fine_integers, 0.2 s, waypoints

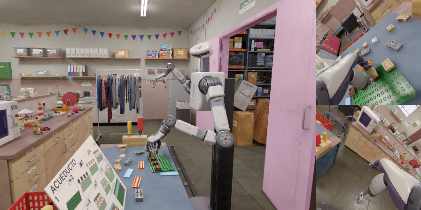R 339 -477 451, 0 0 -100, 100 0 0, 96, tips 15 -12 123, 21 106 124, 4 106 125, -13 107 122, -28 104 102. L 439 264 74, 1 0 -100, -100 -9 -1, 26, tips 15 -26 124, 24 -67 125, 6 -67 125, -10 -43 56, -22 -42 51. Base. Camera 491 1399 522, -7 -99 -13, -100 7 0
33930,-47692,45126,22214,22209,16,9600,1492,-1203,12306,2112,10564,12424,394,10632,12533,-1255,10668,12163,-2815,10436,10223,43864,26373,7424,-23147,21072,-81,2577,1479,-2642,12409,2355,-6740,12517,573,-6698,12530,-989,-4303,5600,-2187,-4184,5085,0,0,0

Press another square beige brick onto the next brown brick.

33942,-47687,45123,22211,22210,7,9600,1492,-1200,12307,2112,10562,12425,393,10631,12533,-1256,10666,12164,-2815,10434,10224,43864,26376,6924,-23133,21073,-56,1115,1636,-5347,11509,2152,-5370,12132,526,-5257,11939,-999,-4343,5599,-2119,-4102,5151,-2,7,-3
